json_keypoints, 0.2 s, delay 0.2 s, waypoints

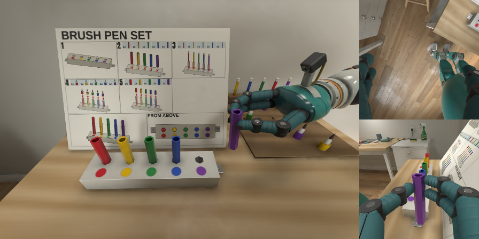R 318 -216 135, 21 96 -19, 98 -21 -1, 13, tips 0 -15 145, 12 15 146, -12 15 147. L 313 357 419, 0 -1 -100, 0 -100 1, 126, tips 0 75 145, 12 -74 147, -12 -74 147. Base. Head -24 37. Camera 188 -36 277, 73 -33 -60, -41 -91 0
{"right": {"points": [293.5, -331.2, 158.0, 302.0, -212.5, 135.2, 334.7, -219.6, 134.9], "thumb": [0.0, -15.2, 145.3], "index": [11.5, 15.5, 146.2], "middle": [-11.5, 15.2, 146.7]}, "left": {"points": [313.1, 358.2, 538.7, 313.8, 284.4, 419.1, 313.1, 430.5, 418.2], "thumb": [0.0, 75.1, 145.5], "index": [11.5, -74.1, 146.5], "middle": [-11.5, -74.1, 146.5]}, "base": [0.0, 0.0, 0.000], "head": [-0.420, 0.640]}

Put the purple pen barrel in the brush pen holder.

{"right": {"points": [286.5, -268.5, 126.8, 318.3, -152.4, 125.9, 337.0, -159.3, 125.9], "thumb": [0.0, -9.9, 143.3], "index": [11.5, 11.7, 145.1], "middle": [-11.5, 11.3, 145.5]}, "left": {"points": [313.5, 357.0, 538.2, 313.5, 283.9, 418.2, 313.5, 430.0, 418.2]}, "base": [0.1, 0.2, 0.000], "head": [-0.415, 0.638]}
